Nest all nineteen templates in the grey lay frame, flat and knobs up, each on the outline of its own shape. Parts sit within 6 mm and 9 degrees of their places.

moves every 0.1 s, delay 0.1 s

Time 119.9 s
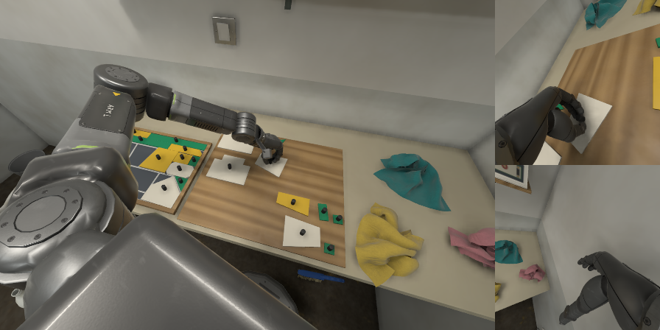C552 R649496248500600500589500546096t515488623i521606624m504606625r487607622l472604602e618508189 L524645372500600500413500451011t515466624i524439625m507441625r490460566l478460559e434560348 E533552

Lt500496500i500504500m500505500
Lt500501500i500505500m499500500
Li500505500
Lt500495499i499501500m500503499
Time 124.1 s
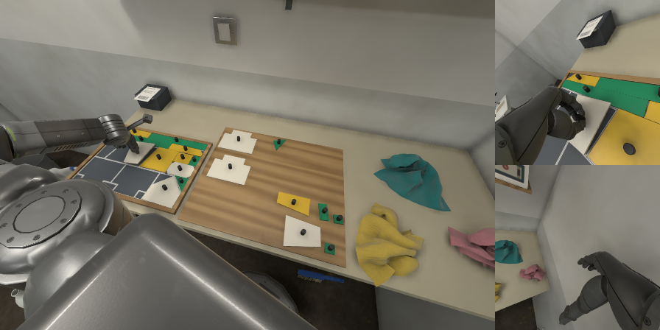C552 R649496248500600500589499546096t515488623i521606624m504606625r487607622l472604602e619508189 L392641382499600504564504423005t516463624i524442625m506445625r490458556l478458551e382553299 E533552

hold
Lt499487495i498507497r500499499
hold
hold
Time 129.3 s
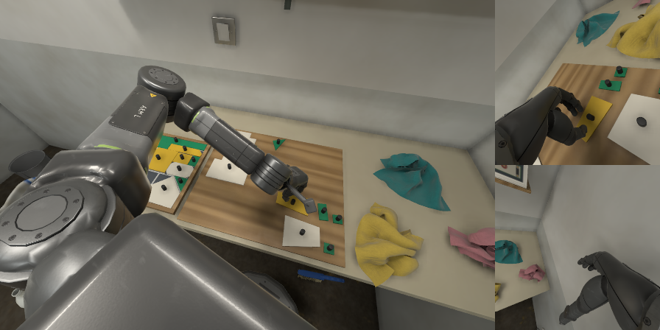C552 R649496248500600500589500546096t515488623i521606624m504606625r487607622l472604602e618508189 L539638329499600500423499436025t515473624i524433625m506433625r490460566l479461560e455563352 E533552

L501503499
hold
hold
L499499501
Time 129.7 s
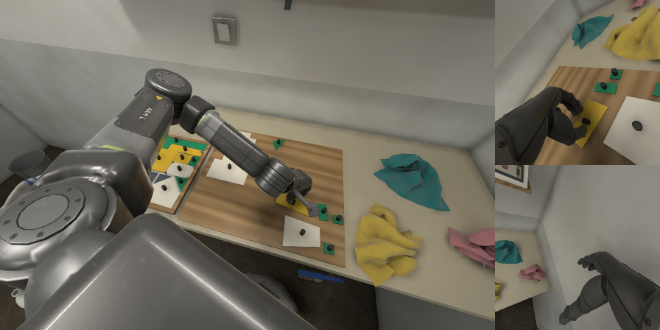C552 R649496248500600500589500546096t515488623i521606624m504606625r487607622l472604602e618509189 L540639329500600500423500437025t515473624i524433625m506433625r490460566l479461560e456564352 E533552

hold
hold
hold
L497499500
hold
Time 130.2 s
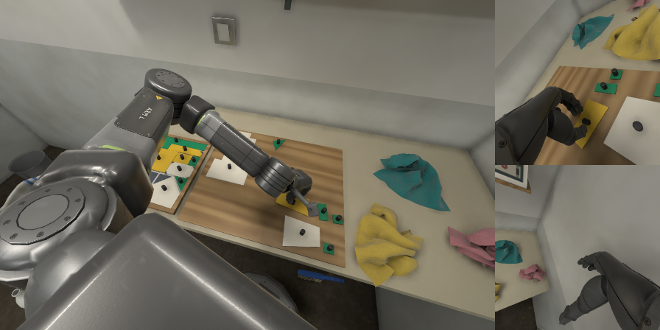C552 R649496248500600500589500546096t515488623i521606624m504606625r487607622l472604602e618509189 L540639329500600500423500437025t515473624i524433625m506433625r490460566l479461560e456564352 E533552

hold
hold
L499508500t500499500i500501500m500501500
L499515499t500496500i500504500m500505500
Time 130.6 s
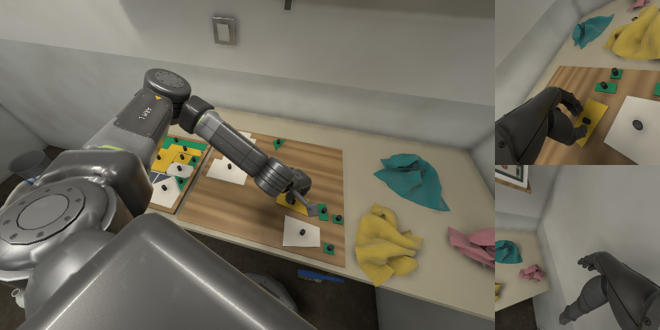C552 R649496248500600500589500546096t515488623i521606624m504606625r487607622l472604602e618509189 L540639329500600500423500437025t515473624i524433625m506433625r490460566l479461560e456564352 E533552

L499518499
L499513499t500496500i500504500m500505500
L499507500t500496500i500504500m500505500
Li500504500m500505500
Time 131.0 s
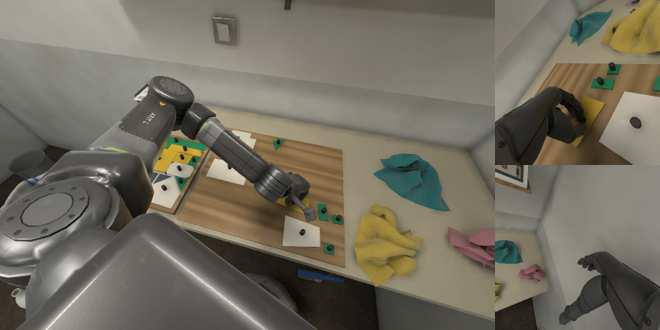C552 R649496248500600500589500546096t515488623i521606624m504606625r487607622l472604602e618509189 L540645329500600500423500437015t515468624i524438625m506439625r490460566l479461560e456568351 E533552

Lt500496500i500504500m500505500
Lt500496500i500504500m500505500
Lt500496500i500505500m500505500
Lt500501500i500505500m500500499
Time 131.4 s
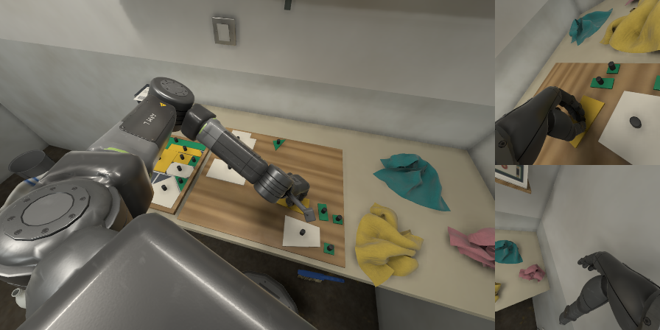C552 R649496248500600500589500546096t515488623i521606624m504606625r487607622l472604602e618509189 L540645329500600500423500437008t515466625i524442626m506444626r490460566l479461560e456568351 E533552

Lt500496499i499501500m500502499
L499498500t501490497i499502499m500504498r500500498l500499498
L498493500t501487496i499502498m500505498r500500497l501500497
L497485501500499500500t501489497i499504498l501500497
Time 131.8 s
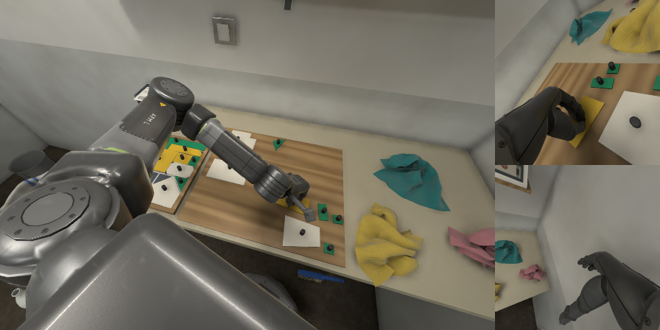C552 R649496248500600500589500546096t515488623i521606624m504606625r487607622l472604602e618509189 L540644329500600500423500437006t516464624i524442626m506444626r490460564l479461558e456568351 E533552

L488475504500497500500i499506498m500506497r500500497l501500497e489483502
L477469508500494500500r500500497e477478502
L458475515500490500500t500490497l500500498e458481498
L442487520500486500500t500489496m499506497r500500497l500500498e442488492
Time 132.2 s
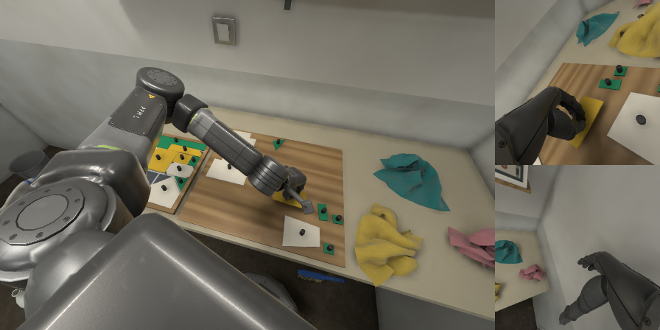C552 R649496248500600500589500546096t515488623i521606624m504606625r487607622l472604602e618508189 L532634331500600500427500431005t516464624i524443625m507444625r490460561l479461555e448561351 E533552

L432496523500484501500t500487496i498506498m499507497l500500498
L430499524501483501500t500486495i498507497m499508497r500499497l500499498
L430500524501483501500l500499498
L429500525501482500500r500499498
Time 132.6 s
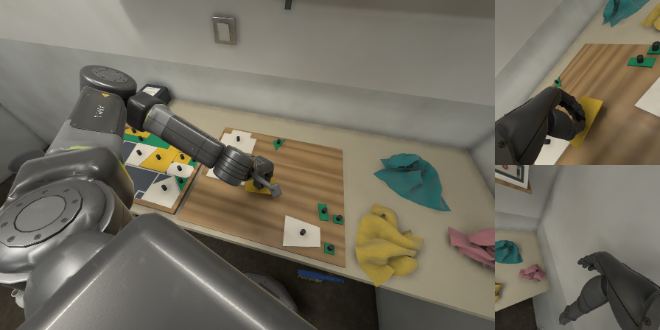C552 R649496248500600500589500546096t515488623i521606624m504606625r487607622l472604602e619508189 L507634340499600501444500417005t516464624i524443625m506445626r490459558l479460552e422559344 E533552

L429499525500482500500r500499499l500499499
L431499524500483500500
L430499524501483501500
L430500525501483501500r499499499l500499499
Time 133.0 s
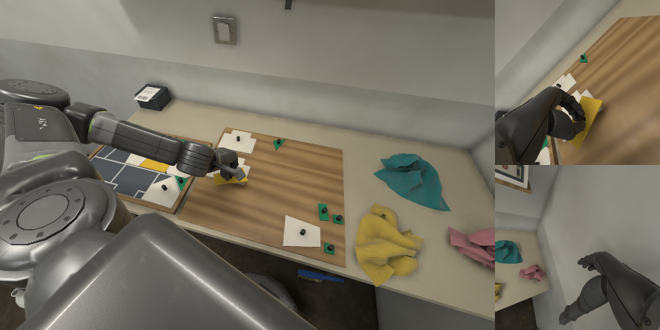C552 R649496248500600501589500546096t515488623i521606624m504606625r487607622l472604602e619508189 L481633349500600501464501407005t516464624i524443625m506445626r490458557l478459551e398556325 E533552

L430500525501482501500
L430500525500482500500e466493446
L431499525501482500500e472495449
L431499525501483500500e479497454
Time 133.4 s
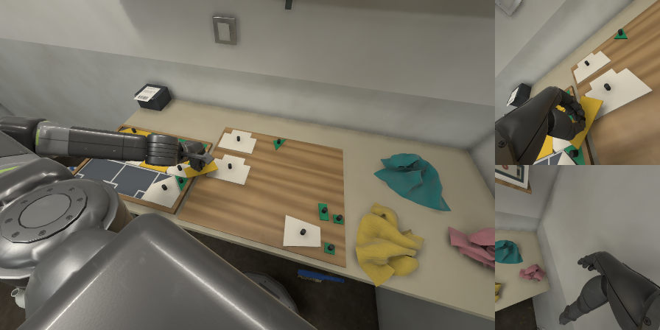C552 R649495248500600500589500546096t515488623i521606624m504606625r487607622l472604602e619508189 L451633360499600502489502401005t516464624i524443625m506445626r490458556l478458551e384553305 E533552

L432499525501483501500e484496461
L430500526501482501500e489496468
L431500525501482500500e492498473
L431500525501482500500
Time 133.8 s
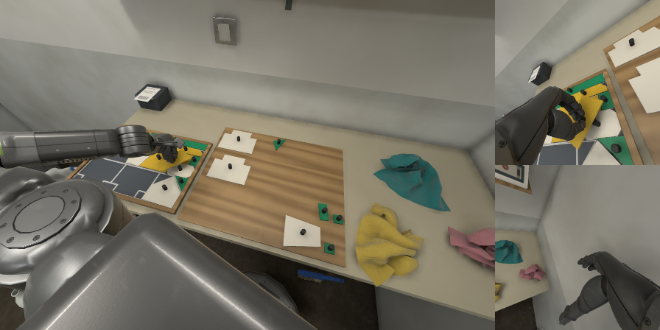C552 R649496248500600501589499546096t515488623i521606624m504606625r487607622l472604602e619509189 L428634368498600502509503400005t516464624i524443625m506445626r490458556l478458551e380552292 E533552

L431499525501483500500
L431499525501483501500
L432499525501483501500e499500497
L432499526501482500500e501502504
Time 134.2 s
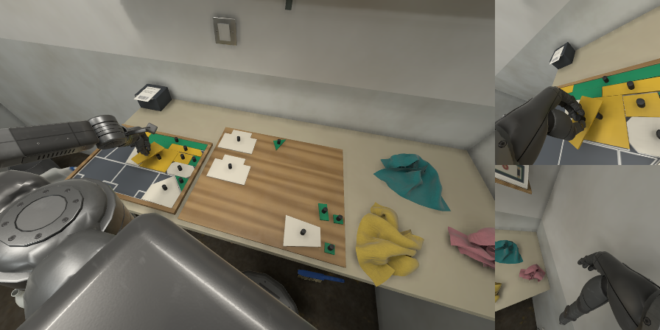C552 R649496248500600501589499546096t515488623i521606624m504606625r487607622l472604602e619509189 L401634377498600503531504405005t516464624i524443625m506445626r490458556l478458551e379551289 E533552

L432499525501482500500e502502508
L431499525501483500500e503502513
L432499524501483501500
L436501524501484501500
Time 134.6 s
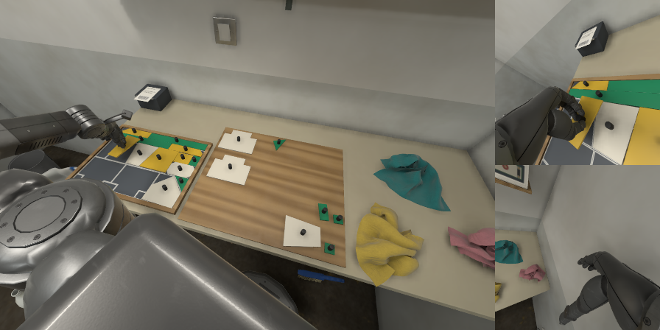C552 R649496248500600501589499546096t515488623i521606624m504606625r487607622l472604602e619509189 L375634386498600503552504415005t516464624i524443625m506445626r490458556l478458551e380552293 E533552

L449509519501487501500
L464517514501490501500
L481518507
L494513503
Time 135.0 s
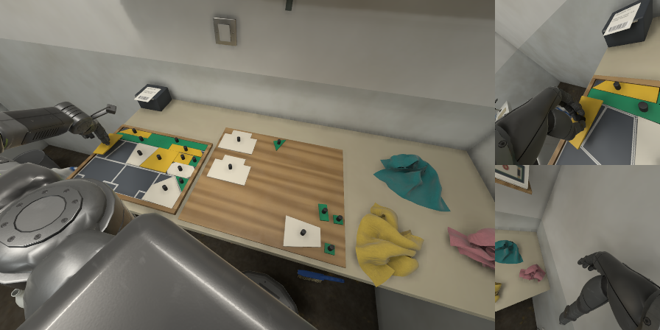C552 R649496248500600500589499546096t515488623i521606624m504606625r487607622l472604602e619509189 L359640391497600504563505423005t516464624i524443625m506445626r490458556l478458551e384553303 E533552

L500507500
L502502500
hold
L502499500500500500500
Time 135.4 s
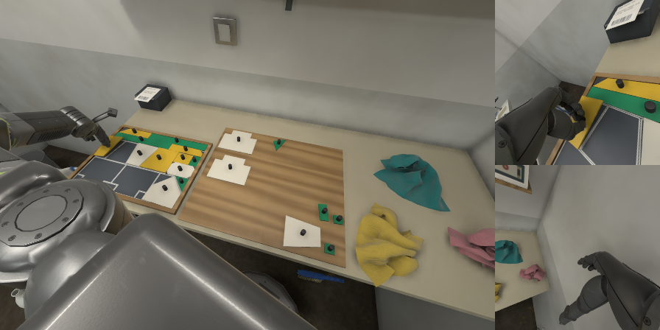C552 R649496248500600501589499546096t515488623i521606624m504606625r487607622l472604602e619509189 L359641392497600504563505423005t516464624i524443625m506445626r490458556l478458551e384553304 E533552

hold
L501499500499503501500
L501498500497508503500
L501498500497510503500
Lt499486495i499507498r500499500
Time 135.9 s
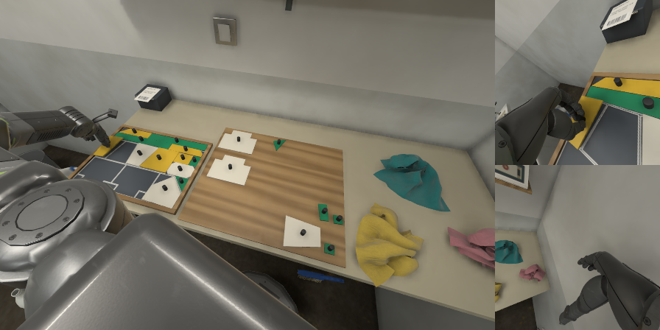C552 R649496248500600500589499546096t515488623i521606624m504606625r487607622l472604602e619509189 L359642391494600502557505418005t516464624i524443625m506445626r490458556l478458551e384553304 E533552

hold
hold
hold
hold
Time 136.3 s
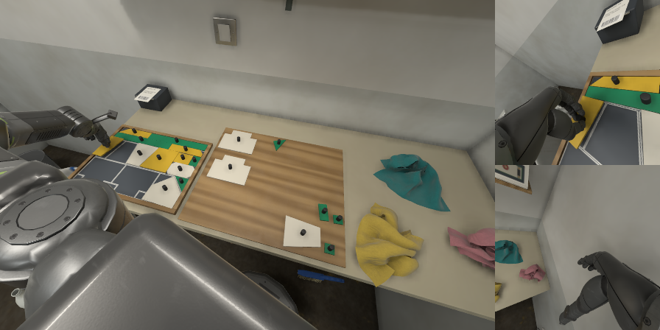C552 R649496248500600500589499546096t515488623i521606624m504606625r487607622l472604602e619509189 L359642391494600502556504417005t515464624i524443625m506445626r490457556l478458551e384553304 E533552

L502499500
L504499499
hold
hold
hold
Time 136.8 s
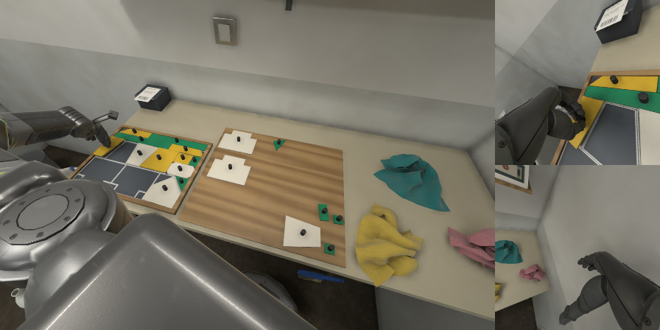C552 R649496248500600500589499546096t515488623i521606624m504606625r487607622l472604602e619509189 L359642391494600502556504417005t515464624i524443625m506445626r490457556l478458551e384553304 E533552

L501500501
L501501501
L501504501
L501506500
L501506501
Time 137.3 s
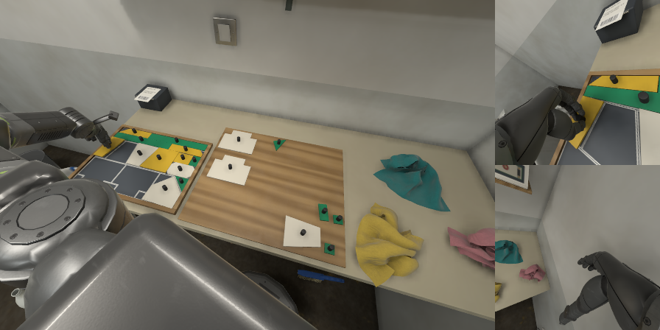C552 R649496248500600500589499546096t515488623i521606624m504606625r487607622l472604602e619509189 L359643391494600502556504417005t515464624i524443625m506445626r490457556l478458551e385553305 E533552

L501504502
L500501503
hold
L500499502
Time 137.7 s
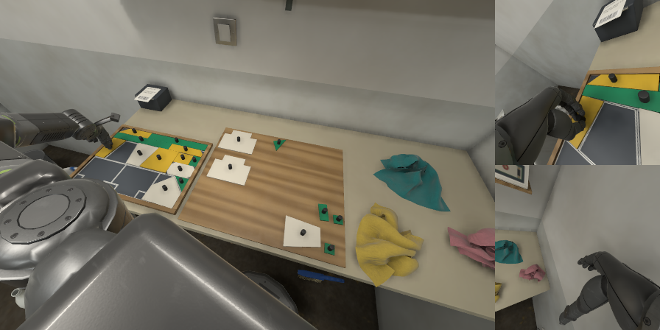C552 R649496248500600500589499546096t515488623i521606624m504606625r487607622l472604602e619509189 L359645392494600502556504417005t515464624i524443625m506445626r490457556l478458551e385553306 E533552

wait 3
Lt500490497i499505498m500506497
L501500500t500497499i500502499m500502499
Lt500501500i500499500m500499500
Lt500501500i500499500
Lt500501500i500498500m500498500
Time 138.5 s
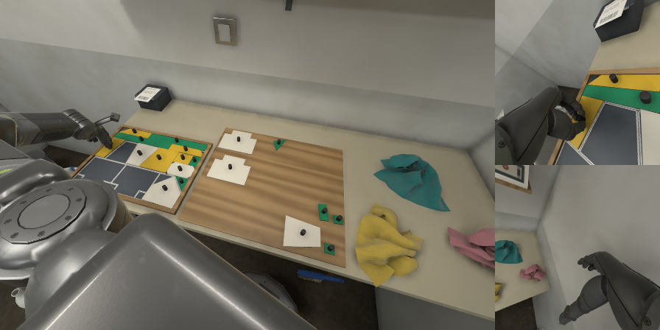C552 R649496248500600500589499546096t515488623i521606624m504606625r487607622l472604602e619509189 L359645392494600502556504417008t516466624i525441625m506443626r490457556l478458551e386554307 E533552

L502499500t500502500i500498500m500497500
L502493500499501500500t500506500i500494500m500492500r500501501l500501501
L505486499t500509500i499492500m500488500r500500503
L519477496499503500500t500506500m500492500r500501504l501502505e490499478
L536473491500506500500r500503505l501501504
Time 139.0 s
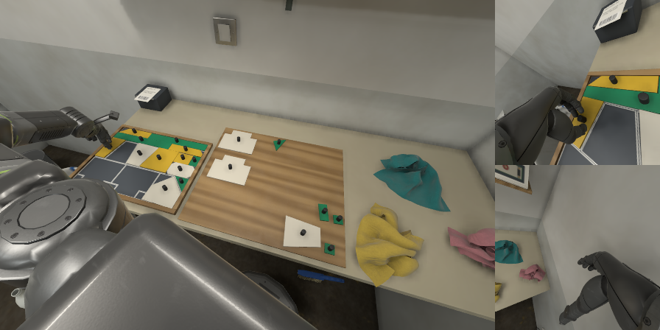C552 R649496248500600500589499546096t515488623i521606624m504606625r487607622l472604602e619509189 L361641391494600500554503416025t515473624i524434625m506433626r490458559l478459552e384553303 E533552

L556477486500510500500r500502506l501501506
L567487482499512500500
L574496480499514499500r500499503l501501504
L577499480499514499500r500500502l500500502e497502491
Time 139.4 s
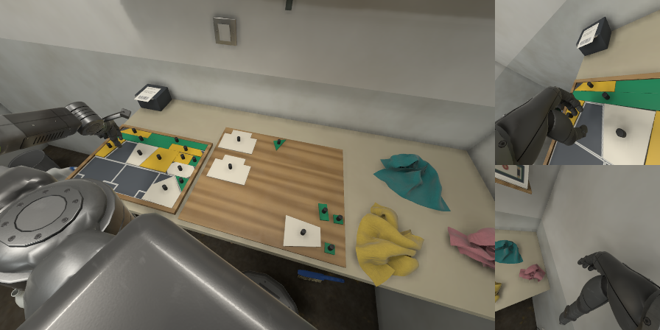C552 R649496248500600501589499546096t515488623i521606624m504606625r487607622l472604602e619509189 L387635385495600501539503408026t515474624i524433625m506432626r490459565l479461559e381551294 E533552

L576500479499514499500l500500501e498503493
L576500478499514499500
L574500476498514499500
L574500475498514499500
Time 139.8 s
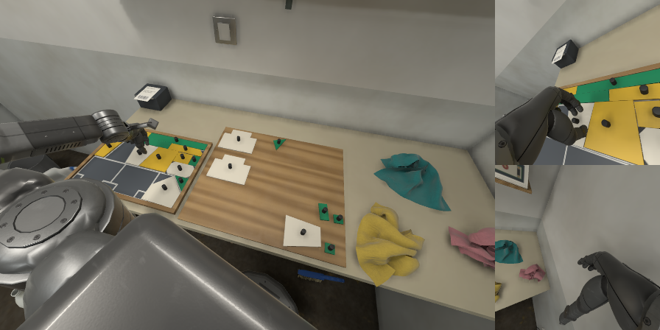C552 R649495248500600500589499546096t515488623i521606624m504606625r487607622l472604602e619508189 L411634377495600501525503403026t515474624i524433625m506432626r490460566l478461559e380552293 E533552

L574500475498514499500
L573501474499514499500
L572500472499514499500
L571500471499514499500
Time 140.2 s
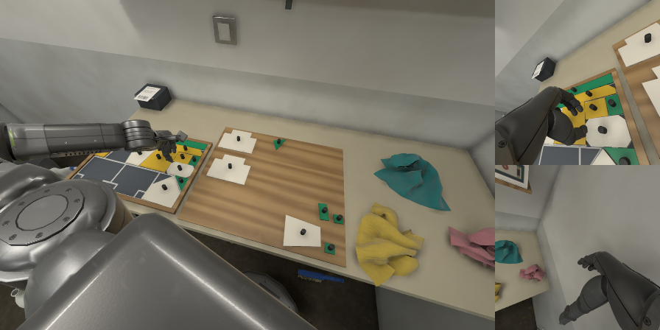C552 R649495248500600500589499546096t515488623i521606624m504606625r487607622l472604602e619508189 L439634367496600501507501400026t515474624i524433625m506432626r490460566l478461559e383552302 E533552

L570499470499514499500
L570500469499514499500
L569500467499514499500
L568500466499514500500e538508553
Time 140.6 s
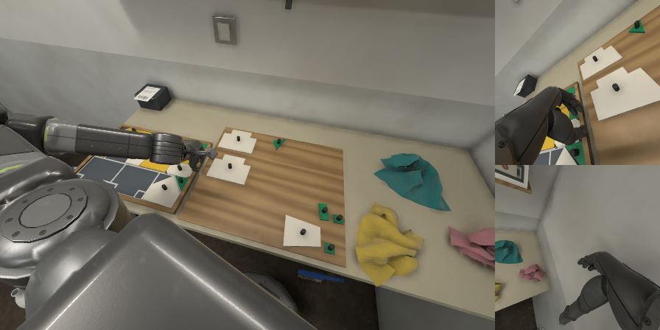C552 R649495248500600500589499546096t515488623i521606624m504606625r487607622l472604602e619508189 L465634355497600501488501401026t515474624i524433625m506432626r490460566l478461559e392555317 E533552

L567500464499514500500e549508555
L566499463499514500500e559508555
L565500461499514499500e566514549
L566500459499514499500e573517545
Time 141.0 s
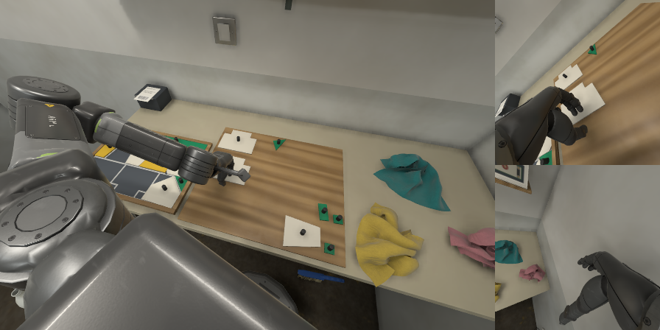C552 R649496248500600500589500546096t515488623i521606624m504606625r487607622l472604602e619508189 L490634341498600500471500404026t515474624i524433625m506432626r490460566l478461559e412559338 E533552

L565500458499514499500e581517538
L565499457499514499500e585517530
L563499457500514499500e586517520
L563499456500514499500e587517510
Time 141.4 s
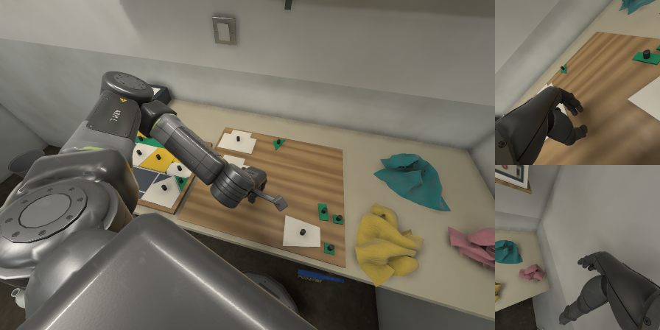C552 R649496248500600500589500546096t515488623i521606624m504606625r487607622l472604602e618508189 L515635325499600500454500411026t515474624i524433625m506432626r490460566l478461559e443565350 E533552

L562500455500514499500e584516502
L561501455499514499500e579515494
L552504461499512499500e564514489
L541508469500509499500e550513487
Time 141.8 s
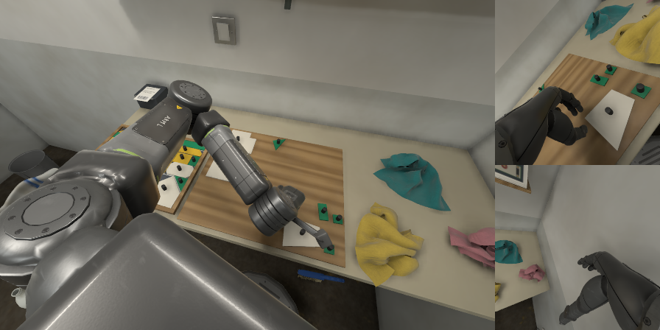C552 R649496248500600500589500546096t515488623i521606624m504606625r487607622l472604602e618508189 L539636307499600500438499422026t515474624i524433625m506432626r490460566l478461559e473571349 E533552

L524509482500505499500
L510507492
hold
hold
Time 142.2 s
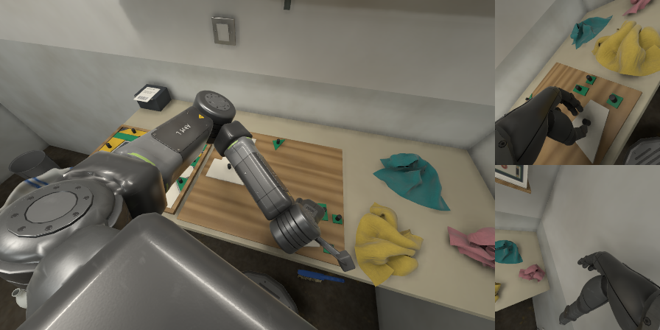C552 R649496248500600500589500546096t515488623i521606624m504606625r487607622l472604602e618508189 L544638304500600500436500424026t515474624i524433625m506432626r490460566l478461559e480574347 E533552

L499500501500501500500
hold
hold
L499499500
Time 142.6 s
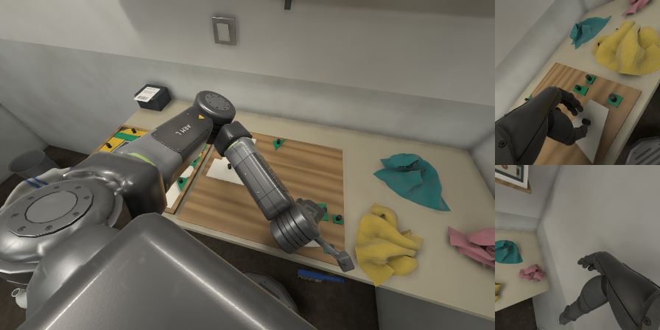C552 R649496248500600500589500546096t515488623i521606624m504606625r487607622l472604602e618508189 L544638304500600500435500424026t515474624i524433625m506432626r490460566l478461559e480574347 E533552

hold
hold
L497499500
L496499500
hold
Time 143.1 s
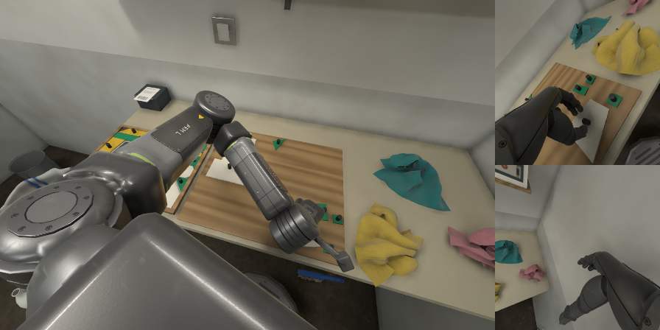C552 R649496248500600500589500546096t515488623i521606624m504606625r487607622l472604602e618508189 L543638304500600500435500424026t515474624i524433625m506432626r490460566l478461559e480574347 E533552

hold
hold
L500508500t500497500i500503500m500504500
L500516499t500495500i500505500m500506500
L500518499i500505500m500506500
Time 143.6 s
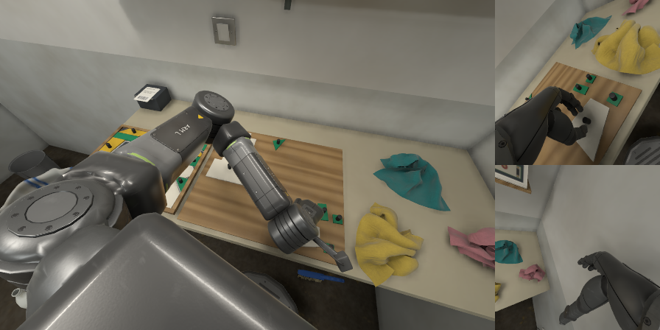C552 R649496248500600500589500546096t515488623i521606624m504606625r487607622l472604602e618508189 L543641304500600500435500424021t516471624i524435625m506435626r490460566l478461559e480576346 E533552

L499513499t499496500i500505500m500506499
L499506500t499496500i500505500m500506499
Lt500496500i500505500m500506500
Lt500496500i500506500m500505500
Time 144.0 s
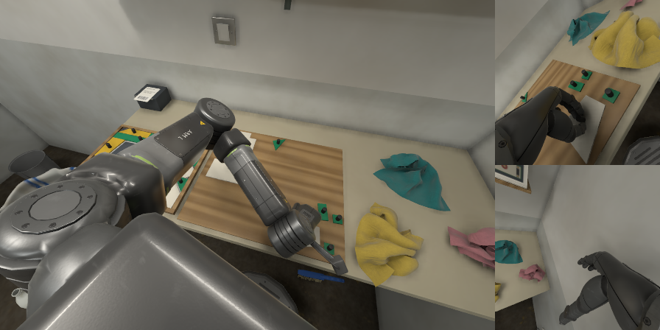C552 R649496248500600500589500546096t515488623i521606624m504606625r487607622l472604602e618508189 L543645304500600500435500424011t515467624i524440626m506442625r490460566l478461559e479578346 E533552

Li500506500m500501500
Lt500499500i500503500m500501500
Lt501493498i499502499m500504499
Lt501488496i499504497m499506497r500500497l501500497
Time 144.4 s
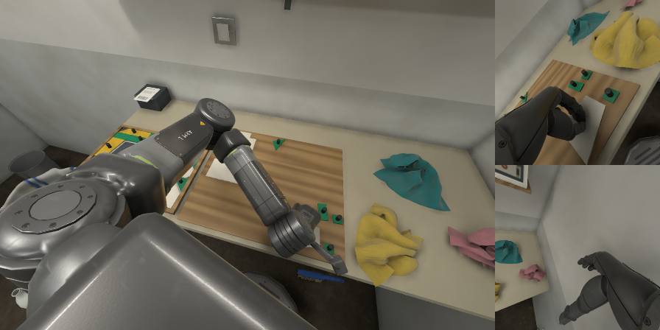C552 R649496248500600500589500546096t515488623i521606624m504606625r487607622l472604602e618508189 L543645304500600500435500424007t515466625i524444626m507444626r490460566l478461559e479578346 E533552

hold
Lt501488497i499506498m499507497r500500497
L499498501t501490497m500506498r500500497l501500498
L499493501i498507498l501500498e502494501
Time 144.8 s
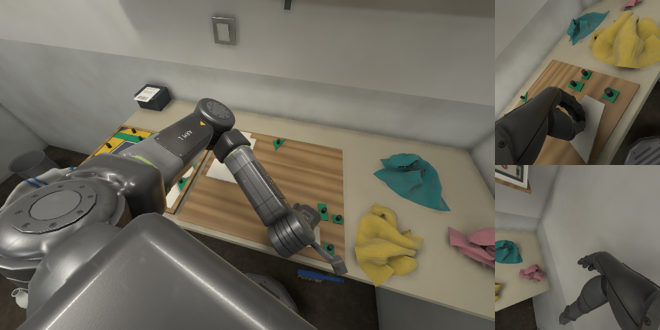C552 R649496248500600500589500546096t515488623i521606624m504606625r487607622l472604602e618508189 L543645304500600500435500424005t515464624i524444626m506445625r490460562l479461556e479578346 E533552

L498485502500499500500e501490503
L491475507500497500500r500500497l500500498e493485507
L481469515500494500500e481481511
L464476527500491500500t500489497r500499497l500500498e461481513
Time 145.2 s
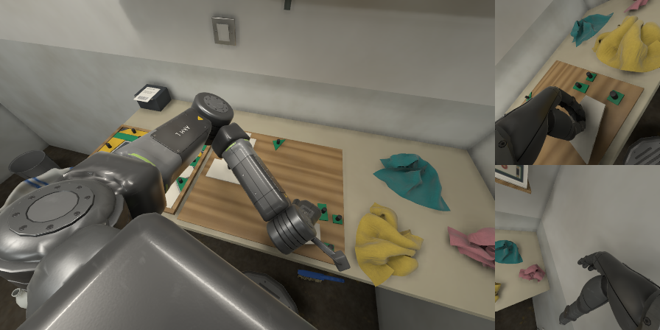C552 R649496248500600500589500546096t515488623i521606624m504606625r487607622l472604602e618508189 L540637306500600500438500422005t515465624i524444626m506445626r490460559l479461554e476573348 E533552

L451486538500487500500e443484512
L442496544500484500500t501487496i498507497m500506497r500499498l500499498e430487508
L441499544500483500500e426487502
L440499544500484501500t501486495r500499499e424487493
